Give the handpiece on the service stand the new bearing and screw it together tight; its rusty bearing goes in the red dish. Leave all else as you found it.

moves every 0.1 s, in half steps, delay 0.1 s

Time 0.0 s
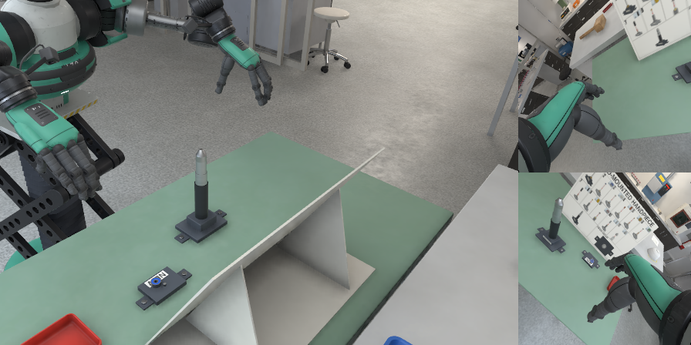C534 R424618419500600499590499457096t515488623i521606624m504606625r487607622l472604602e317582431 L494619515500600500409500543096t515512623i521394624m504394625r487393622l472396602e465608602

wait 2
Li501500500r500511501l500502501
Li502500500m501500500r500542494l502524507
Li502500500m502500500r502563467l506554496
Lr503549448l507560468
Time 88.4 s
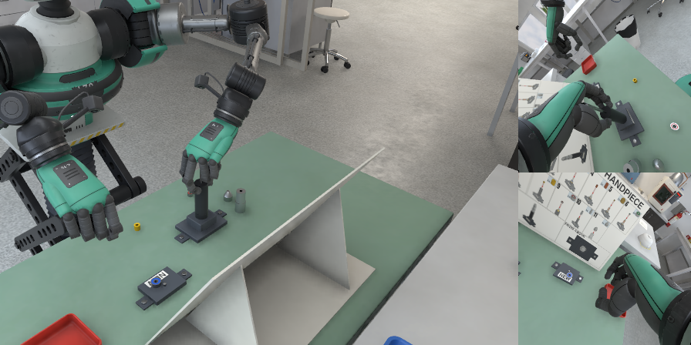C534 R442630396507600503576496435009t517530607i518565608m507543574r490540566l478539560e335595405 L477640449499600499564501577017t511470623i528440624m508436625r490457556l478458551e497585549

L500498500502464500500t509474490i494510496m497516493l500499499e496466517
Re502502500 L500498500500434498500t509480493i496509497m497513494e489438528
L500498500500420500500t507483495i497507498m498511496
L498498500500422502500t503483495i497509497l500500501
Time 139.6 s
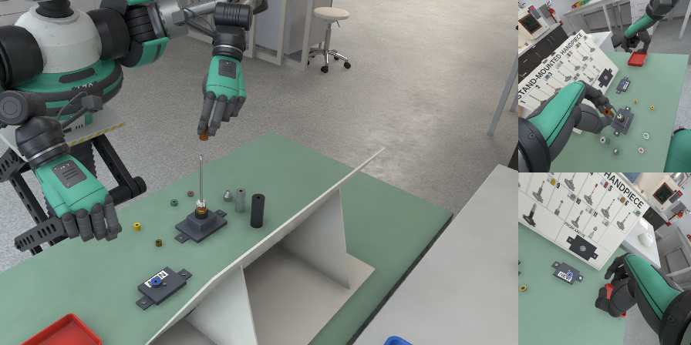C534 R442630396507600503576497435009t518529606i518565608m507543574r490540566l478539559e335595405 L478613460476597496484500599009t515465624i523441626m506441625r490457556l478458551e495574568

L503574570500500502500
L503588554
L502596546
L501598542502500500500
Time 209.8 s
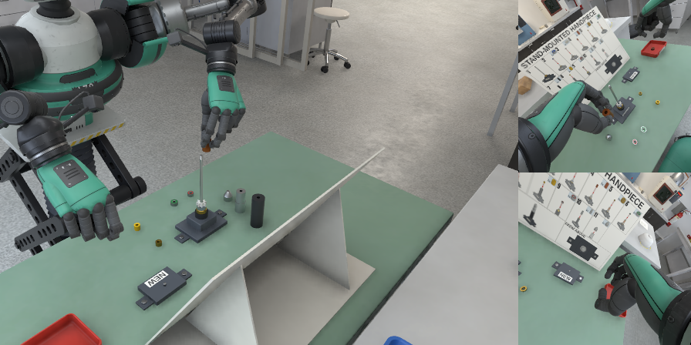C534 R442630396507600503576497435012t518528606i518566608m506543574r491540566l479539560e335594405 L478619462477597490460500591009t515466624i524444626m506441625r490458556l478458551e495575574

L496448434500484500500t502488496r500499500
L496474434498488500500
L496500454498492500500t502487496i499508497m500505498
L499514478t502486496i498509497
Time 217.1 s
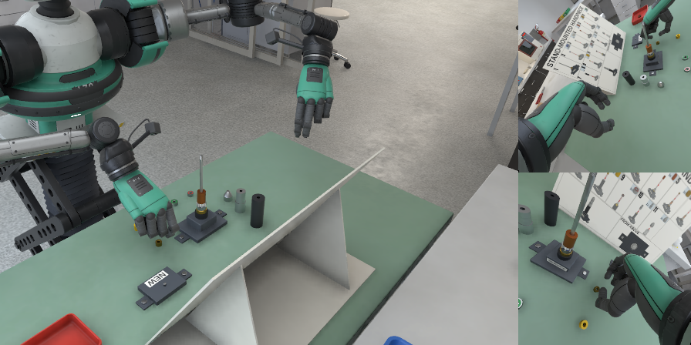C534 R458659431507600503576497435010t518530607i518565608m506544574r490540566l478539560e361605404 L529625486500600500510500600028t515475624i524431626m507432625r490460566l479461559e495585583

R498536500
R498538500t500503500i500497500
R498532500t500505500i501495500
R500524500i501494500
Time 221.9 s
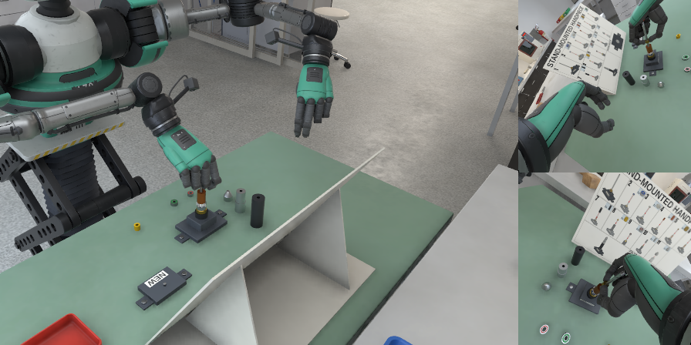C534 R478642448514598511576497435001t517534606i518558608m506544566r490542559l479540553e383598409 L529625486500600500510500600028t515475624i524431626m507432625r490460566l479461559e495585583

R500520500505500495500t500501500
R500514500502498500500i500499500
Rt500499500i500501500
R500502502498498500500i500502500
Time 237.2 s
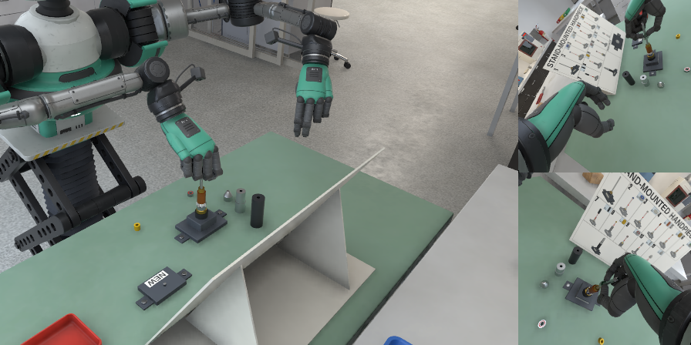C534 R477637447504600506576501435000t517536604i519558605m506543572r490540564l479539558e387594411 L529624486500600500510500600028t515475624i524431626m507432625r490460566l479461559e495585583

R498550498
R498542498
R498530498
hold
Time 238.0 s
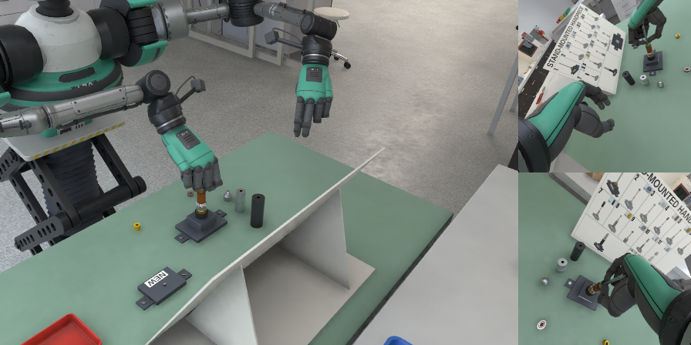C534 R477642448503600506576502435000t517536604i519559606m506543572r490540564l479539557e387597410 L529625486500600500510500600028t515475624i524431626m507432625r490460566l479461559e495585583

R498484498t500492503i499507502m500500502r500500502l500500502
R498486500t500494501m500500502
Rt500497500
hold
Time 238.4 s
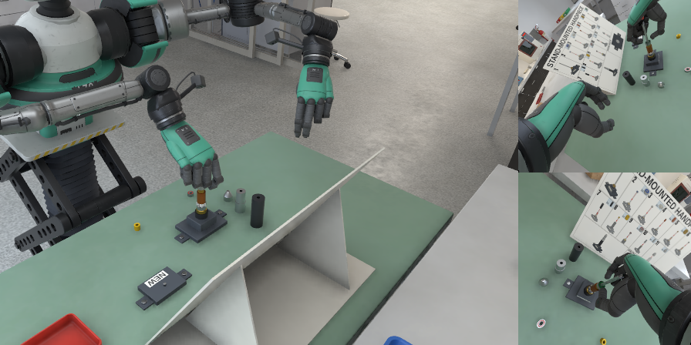C534 R477639447503600506576502435011t517529607i518565608m506543574r490541565l479539559e387595410 L529624486500600500510500600028t515475624i524431626m507432625r490460566l479461559e495585583

hold
hold
hold
R491498489 L490506487500496500500t500505500i500495500m500494500
R479494474 L480512470500494500500
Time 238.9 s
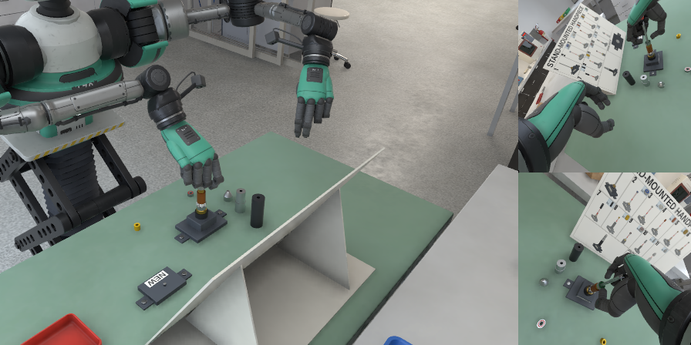C534 R477640447503600506576502435011t517528606i518565608m507543574r490541566l479539559e387595410 L529625486500600500509500600028t515475624i524431626m507432625r490460566l479461559e495585583

R464488450 L465524446500488500500
R449486430500500498500 L451532428500484500500t500502500
R443484416 L443538416500482500500e510488454
R443482412500500498500 L441538413500482500500e509482444
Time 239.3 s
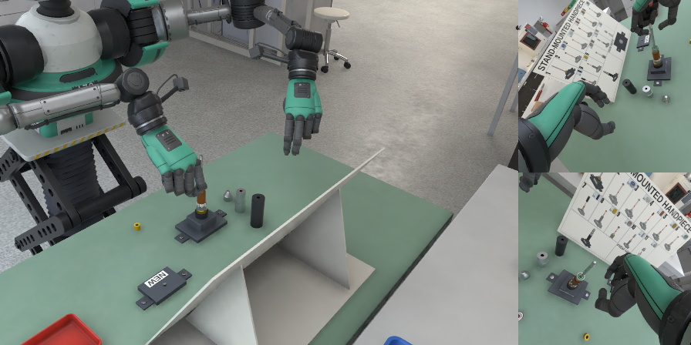C534 R468637435504600506576501435011t517528606i518565608m507543574r490541566l479539559e376595406 L521630473500600500500500600038t515480624i524426626m507426625r490460566l479461559e496585578

R445482412498500498500 L443536414500482500500e507484441
R445484412498500498500 L448536422500482500500e505486439
R445482412498500498500 L460526438498486500500
R445482414498500498500 L473516461498490500500
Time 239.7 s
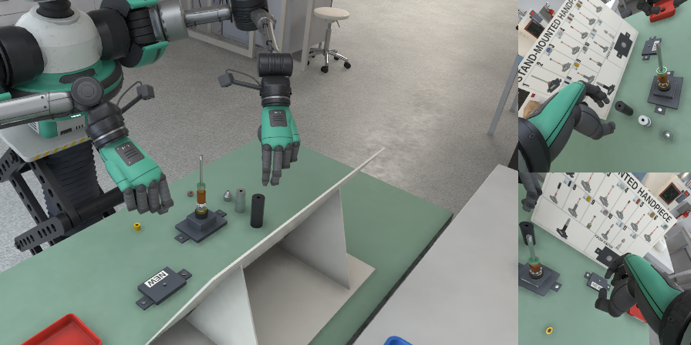C534 R454633414506600505576499435011t517528606i518565608m507543574r490541566l479539559e351595403 L508639455500600501486499599039t515480624i524426626m507426625r490460566l479461559e498581562

R447484416498500498500 L486508482
R450486422
R462488440
R475492463500500498500
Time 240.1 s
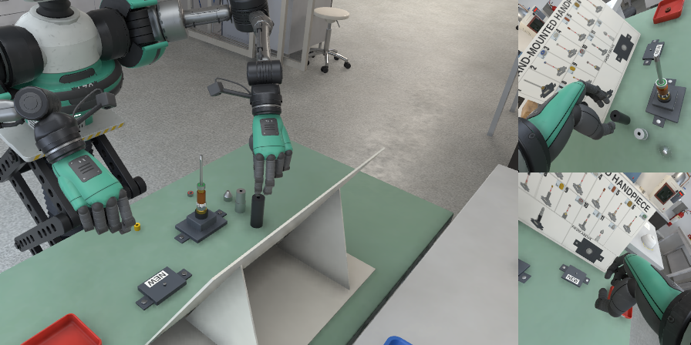C534 R444630399507600503576497435011t517528606i518565608m507543574r490541566l479539559e340595404 L506640452500600500483500599039t515480624i524426626m507426625r490460566l479461559e497580560

R488498481
hold
hold
hold
hold
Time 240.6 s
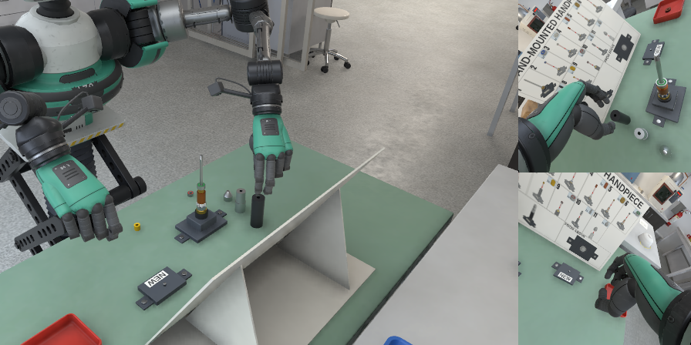C534 R442630396507600503576497435011t517528606i518565608m507543574r490541566l479539559e335595405 L507640452500600500483500599039t515480624i524426626m507426625r490460566l479461559e497580560

R500498502 L500510500
L500522500
L498536500
L498542500t500497500i500504500m500503500
L498536500t500495500i500506500m500505500
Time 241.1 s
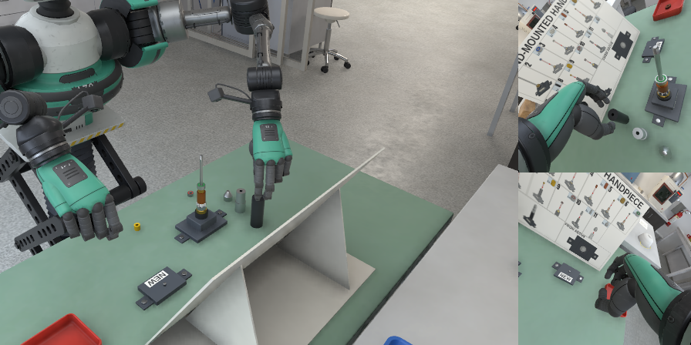C534 R442630396507600503576497435011t517528606i518565608m507543574r490541566l479539559e335595405 L506645452500600500483500599039t515480624i524427626m507426625r490460566l479461559e498583559

R500500500 L498524500t500495500i500506500
L500510500t500496500i500506500m500505500e499496494
L500504500t500496500i500506500m500505500e500496496
Lt500496500i500506500m500505500e500498498
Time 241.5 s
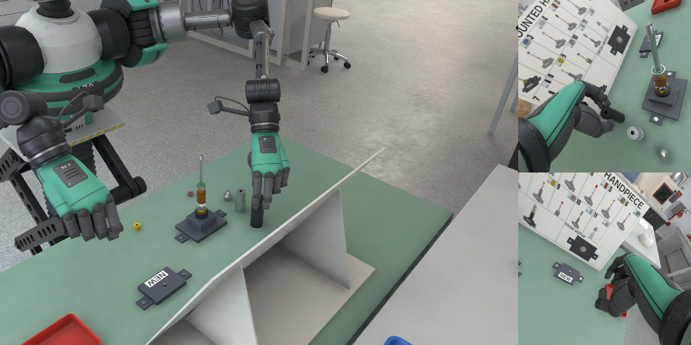C534 R442630396507600503576497435011t517528606i518565608m507543574r490541566l479539559e335595405 L506650452500600500484500599027t515475624i524433626m507431625r490460566l479461559e498584559

Lt500501500i500502499m500505500
Lt500498500i499503499m500501500
Lt501491498i499505499m499502499r500499499l500500499
Lt501484496i499507498m499503498r500500497l501500497
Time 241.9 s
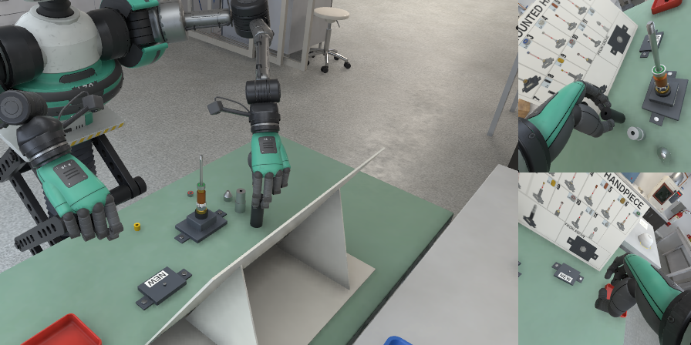C534 R442630396507600503576497435011t517528606i518565608m507543574r490541566l479539559e335595405 L506650452500600500483500599024t515475625i524437625m507436626r490460566l479461559e498583559

Lt501484496m500505498
Li498509497m500507497r500500497l501499497
Lr500500497l501499497
L500496500r500500497
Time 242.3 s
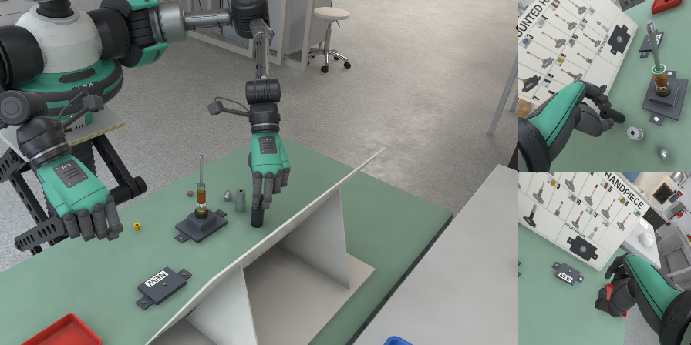C534 R442630396507600503576497435011t517528606i518565608m507543574r490541566l479539559e335595405 L506650452500600500483500599021t515472624i524437625m506436625r490460562l479461556e498584559

L498482500r500500497l500500498
L496464500
L488438499500494500500t502485496r500499497l500500498
L477414497500488500500
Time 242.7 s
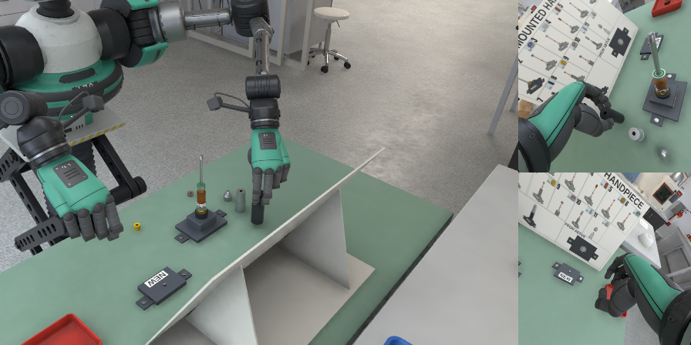C534 R442630396507600503576497435011t517528606i518565608m507543574r490541566l479539559e335595405 L506647452500600500483500599021t515472624i524437625m506436625r490460559l479460553e498582559

L471400496500484500500e486448502
L467398494500484500500r499499499l500499499
L465396494502484500500
L463398495502482500500
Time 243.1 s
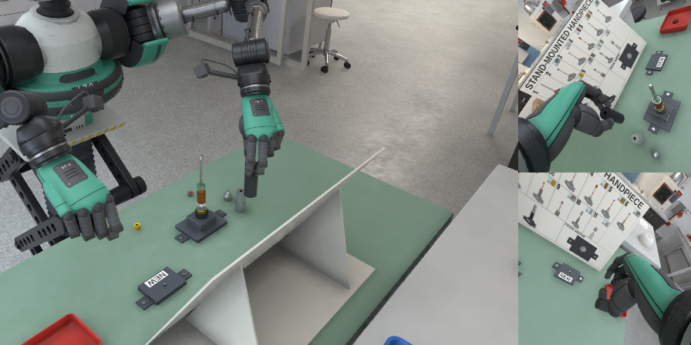C534 R442630396507600503576497435011t517528606i518565608m507543574r490541566l479539559e335595405 L500624451500600500472501596021t515472624i524437625m506436625r490459557l479460552e495571560

L459402495500480502500r500498499l500499499e476446489
L451408492500480502500
L432430490500482500500
L418460486500484500500
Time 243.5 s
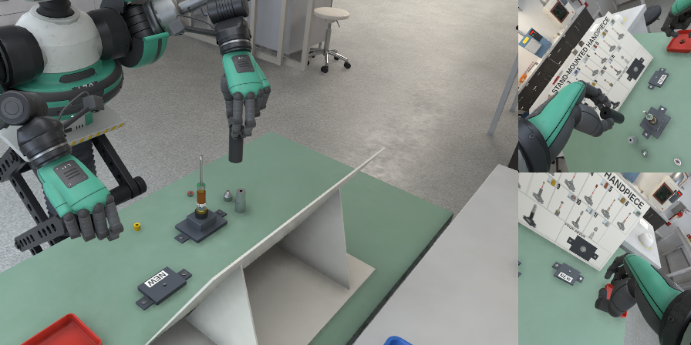C534 R442630396507600503576497435011t517528606i518565608m507543574r490541566l479539559e335595405 L490604450500600500458500591021t515472624i524437625m506436625r490457556l478458551e489560557

L430506489502488500500
L455546492502492500500e494492481
L479572497e503506490
L494580501e509516493
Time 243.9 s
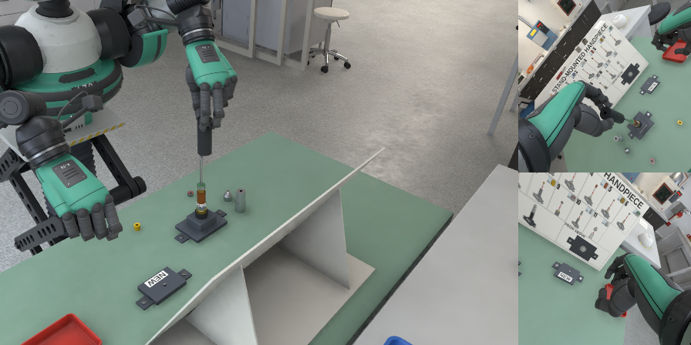C534 R442630396507600503576497435011t517528606i518565608m507543574r490541566l479539559e335595405 L477608448500600500451500587021t515472624i524437625m506436625r490457556l478458551e487557552

L500566502e511520495
L500544502e508514497
L500520500e504506498
L500506500e500500498
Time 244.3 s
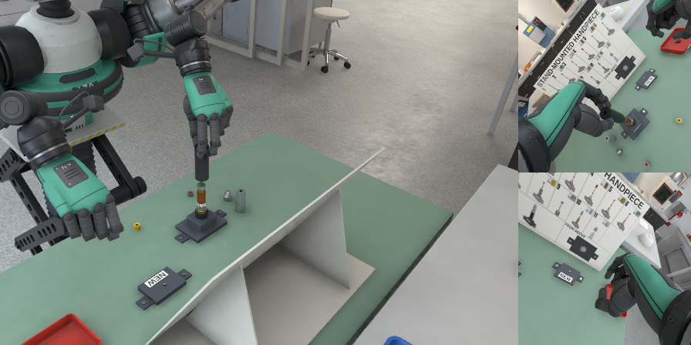C534 R442630396507600503576497435011t517528606i518565608m507543574r490541566l479539559e335595405 L477619448500600500451500587021t515472624i524437625m506436625r490457556l478458551e489560552

hold
hold
hold
hold
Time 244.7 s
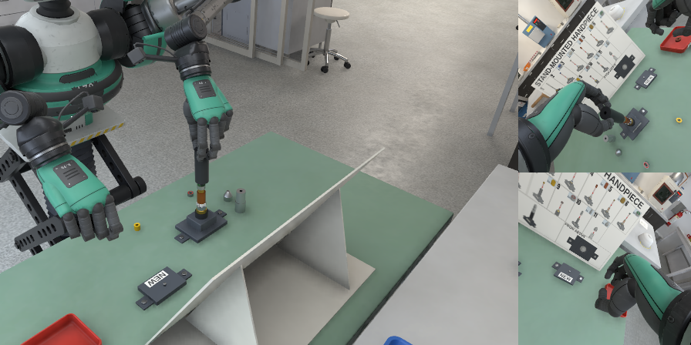C534 R442630396507600503576497435011t517528606i518565608m507543574r490541566l479539559e335595405 L477620448500600500451500587021t515472624i524437625m506436625r490457556l478458551e489560551

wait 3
L498504500
L498510500500498500500
L498512500500484500500
L498510500500470500500
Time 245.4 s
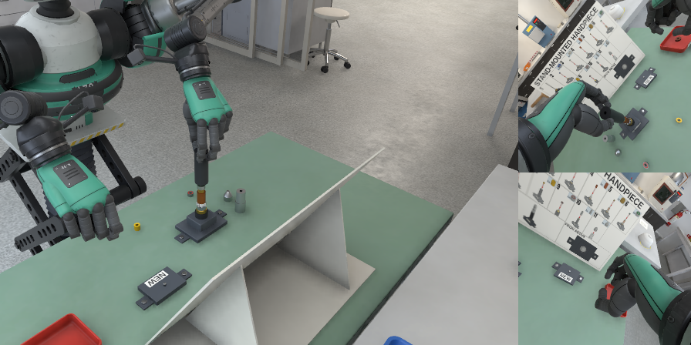C534 R442630396507600503576497435011t517528606i518565608m507543574r490541566l479539559e335595405 L477621448500600500450500587021t515472624i524437625m506436625r490457556l478458551e489560551

L498508500500464500500
L500506500500466500500
L502502500500478500500
L500500500
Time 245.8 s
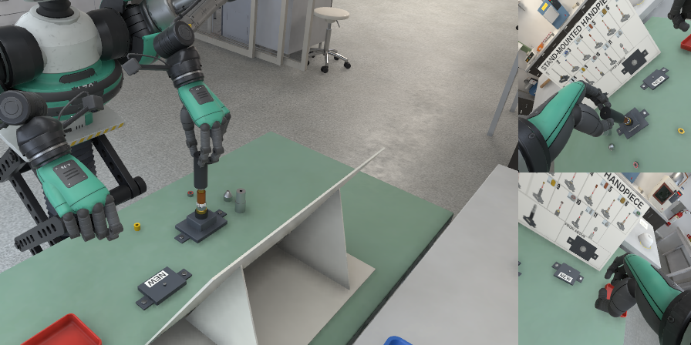C534 R442630396507600503576497435011t517528606i518565608m507543574r490541566l479539559e335595405 L477623448500600500431500573021t515472624i524437625m506436625r490457556l478458551e487558547

hold
hold
L500514502502454500500t501483495m500507498e479484460
L502530502502408502500t501482495i499510498e460478420
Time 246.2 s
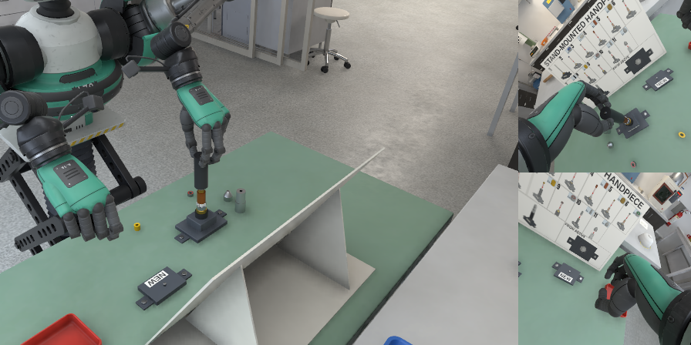C534 R442630396507600503576497435011t517528606i518565608m507543574r490541566l479539559e335595405 L477624448500600500426500567021t515472624i524437625m506436625r490457556l478458551e485557543

L502536500502388500500e451488401
L500538500502386500500m500508497e455510399
L500536502500386498500e458526404
L500534502500388498500e463540412
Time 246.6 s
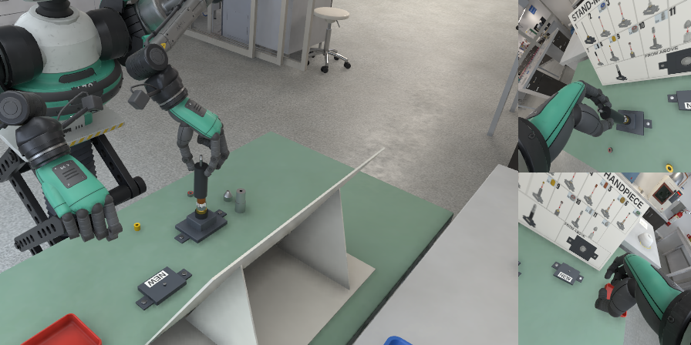C534 R442630396507600503576497435011t517528606i518565608m507543574r490541566l479539559e335595405 L477631448499600500400499492020t514472624i525438626m507436625r490457556l478458551e475558522

L500528502500388500500e468548423
L498524500500388502500e488572437
Re500502500 L498522500500388502500e506596451
L500518502500396502500e499576462
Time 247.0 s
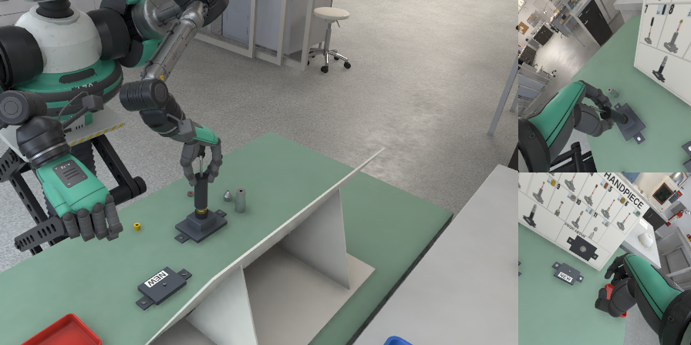C534 R442630396507600503576497435011t517528606i518565608m507543574r490541566l479539559e335595405 L477636448500600500431500428020t514472624i525438626m507436625r490457556l478458551e471567511

Re500494500 L500512502500434500500e491536479
L498502500
L498500502498496500500t504482495i498509497m499508497
L498500500
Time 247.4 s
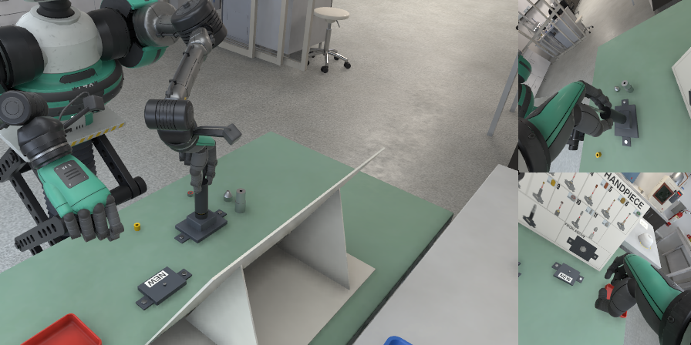C534 R442630396507600503576497435011t517528606i518565608m507543574r490541566l479539559e335595405 L477639449501600501474501403020t513472624i525438626m507436625r490457556l478458551e471577505

hold
L498500500500510500500
L498500500500552500500e516494518
L498498500500596500500e521464536
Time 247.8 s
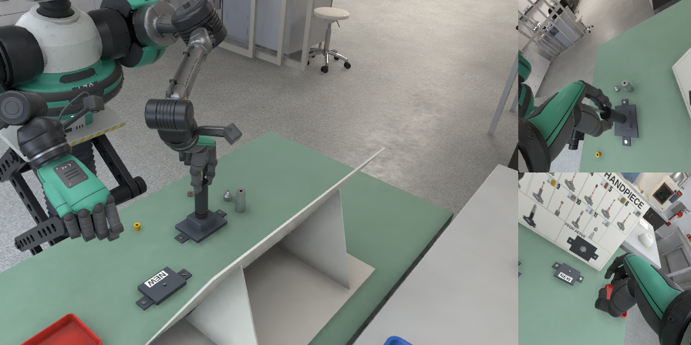C534 R442630396507600503576497435011t517528606i518565608m507543574r490541566l479539559e335595405 L477639449500600501469501405020t514472624i525438626m506436625r490457556l478458551e472577507

L500498500498618500500
L500500502500624500500e532450561
L500500502500624500500
L500500502500622500500
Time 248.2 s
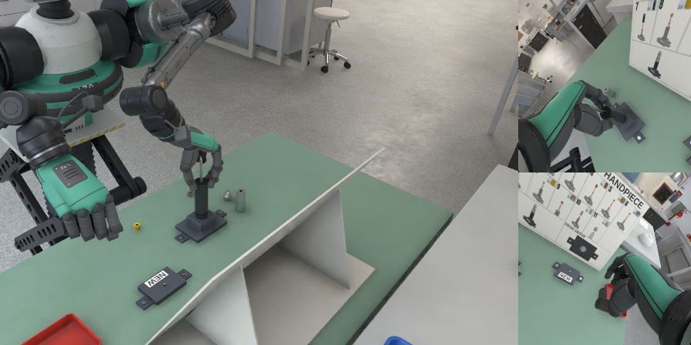C534 R442629396507600503576497435011t517528606i518565608m507543574r490541566l479539559e335595405 L477639448500600500408500461020t516472624i525438626m506436625r490457556l478458551e479567519

L500500500500622500500
L500498500500622500500e551498601
L500498502498622500500
L500500502498622500500e543522603
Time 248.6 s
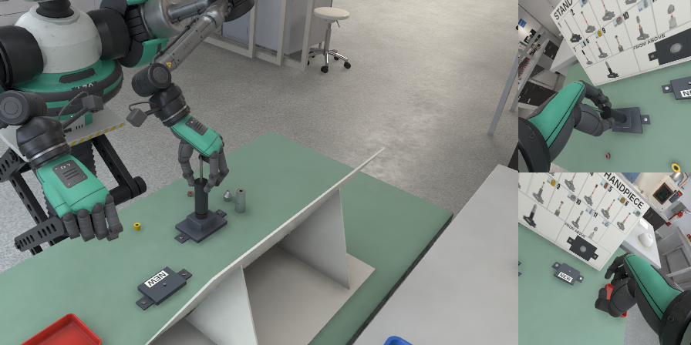C534 R442630396507600504576497435011t517528606i518565608m507543574r490541566l479539559e335595405 L477639448500600501407499537020t517472624i525438626m506436625r490457556l478458551e487566533

L500500502498612500500t499482494i498511496m500506498
L500498502498604500500e525532569
L502498502496596500500
L502498502496588500500
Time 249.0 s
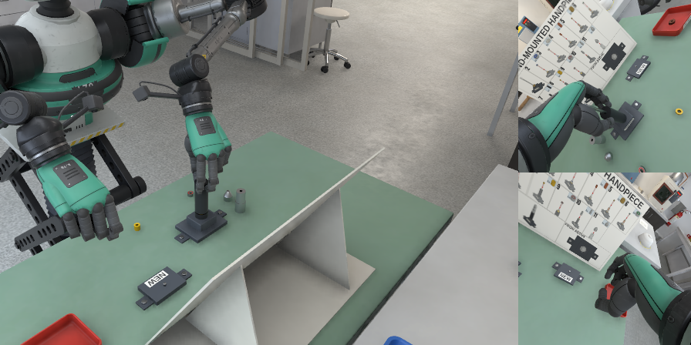C534 R442630396507600504576497435011t517528606i518565608m507543574r490541566l479539559e335595405 L477639448500600501473499596020t515471624i525437626m506436625r490457556l478458551e495573552

L502498500498584500500
L500498500498586500500e518578496
L498500498498592500500e516604480
L498500500498598500500
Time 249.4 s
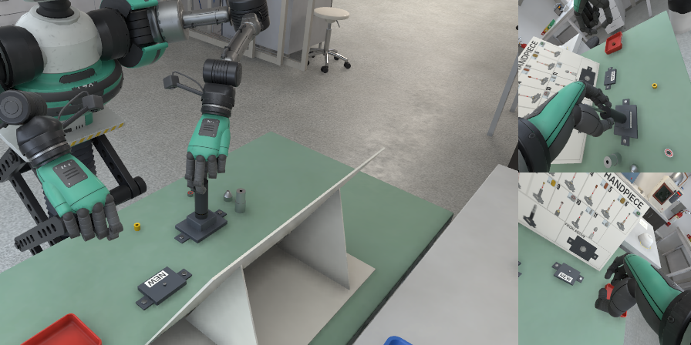C534 R442630396507600503576496435011t517528606i518565608m507543574r490541566l479539559e335595405 L476639449501600501527499596020t515471624i525438626m506436625r490457556l478458551e498583553

L498500500500608500500
L498500500500618500500
L500500500500622500500e466514391
L500502498500622500500t501488497i498507498m500505498e452492387
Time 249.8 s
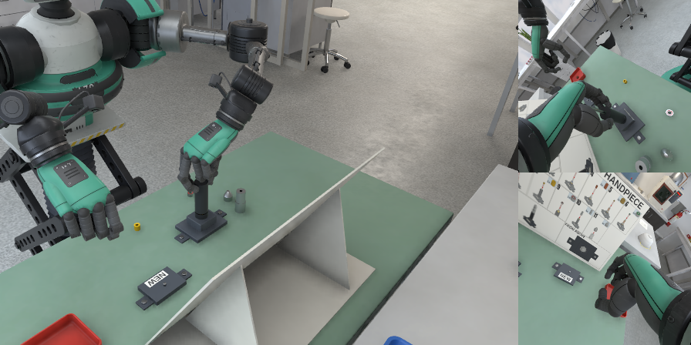C534 R442630396507600503576497435011t517528606i518565608m507543574r490541566l479539559e335595405 L477639449500600500592500538020t514472624i525438626m506436625r490457556l478458551e494597534

L498502498500620498500t500496499i499502499m500502499
L498500500500598498500t500501500i500499500m500499500
L498498498502514498500i500498500m500498500e491494489
L500498498502428498500t499500499i500498500m500497500
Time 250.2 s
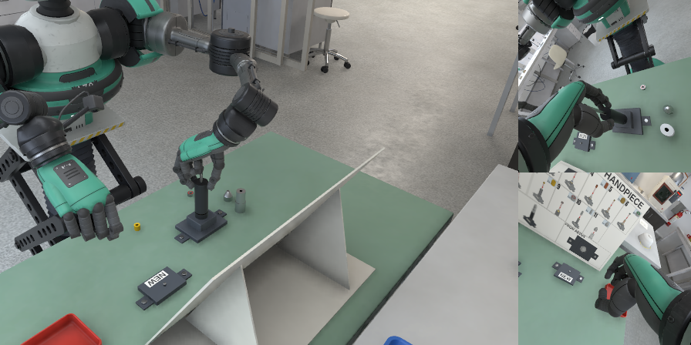C534 R442630396507600503576497435011t517528606i518565608m507543574r490541566l479539559e335595405 L477639449499600500595501468023t515475624i524438625m506436625r490457556l478458551e486596518

L502498502500386500500t499500499i500497500m500496500e556500610
L502498504500378500500t500502500i500497500
L500496502500376500500
L498498498498380502500t500500501i500496500r500502502l500501502e525474602
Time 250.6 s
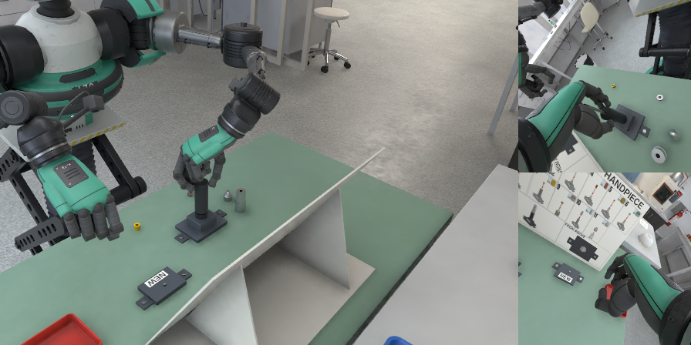C534 R442630396507600503576497435011t517528606i518565608m507543574r490541566l479539559e335595405 L477639449501600501594499534028t514476624i524434626m506432625r490457556l478458551e495595536

L500496498498390502500i500497500r500501504l500501503e512454579
L504496501498400500500t501498500r500503505l501502506
L504496501498408500500r500501506l500500504e495440539
L502500502498412500500i499500500r500500504l500500502
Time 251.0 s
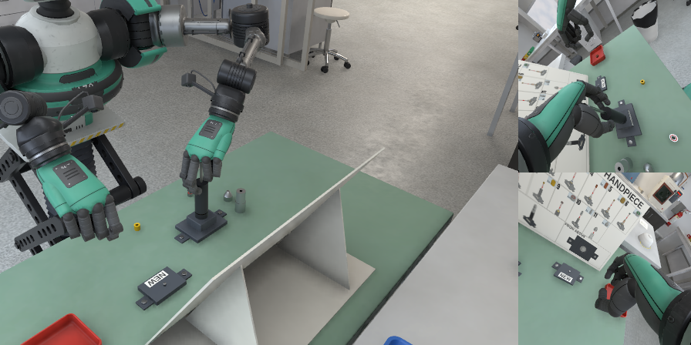C534 R442630396507600503576497435011t517528606i518565608m507543574r490541566l479539559e335595405 L477639448500600501539499592030t514476625i524431626m506431625r490459560l478460554e498588553

L500498500500414500500r500499503l500500502
L498500498500412500500r500500502e485450478
L500498498500406500500r500500502
L502500500502400500500l501500501
